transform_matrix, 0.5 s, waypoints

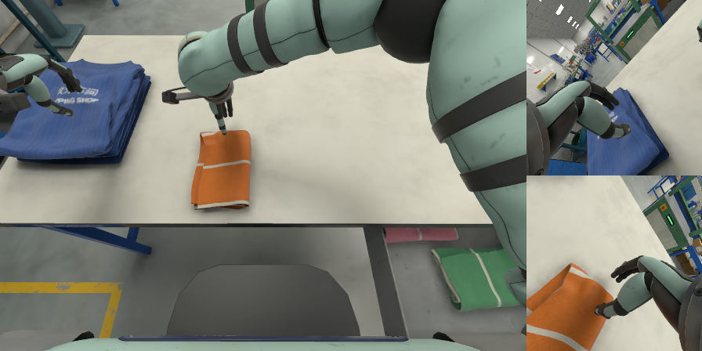R 521 96 877, -23 -7 -97, 97 0 -23, 55, tips 12 5 104, 18 73 106, 3 74 105. L 468 360 1001, 17 -1 -98, -98 -1 -17, 38, tips 13 -14 104, 18 -64 105, 4 -65 105. Base. Head 0 53. Camera 158 2 1298, 45 0 -89, 0 -100 0
right matrix: -0.019 0.973 -0.228 0.521 0.998 0.003 -0.068 0.096 -0.065 -0.229 -0.971 0.877; gripper: 0.055; thumb: 0.012 0.005 0.104; index: 0.018 0.073 0.106; middle: 0.003 0.074 0.105
left matrix: 0.005 -0.985 0.175 0.468 -1.000 -0.005 -0.005 0.360 0.006 -0.175 -0.985 1.001; gripper: 0.038; thumb: 0.013 -0.014 0.104; index: 0.018 -0.064 0.105; middle: 0.004 -0.065 0.105
base: 0.000 0.000 0.000
head: 0.002 0.918

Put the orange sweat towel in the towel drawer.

right matrix: -0.020 0.975 -0.222 0.520 0.997 0.005 -0.071 0.099 -0.068 -0.223 -0.972 0.820; gripper: 0.056; thumb: 0.013 0.006 0.104; middle: 0.003 0.073 0.105
left matrix: 0.004 -0.985 0.174 0.468 -1.000 -0.005 -0.005 0.361 0.006 -0.174 -0.985 1.001; thumb: 0.012 -0.014 0.104
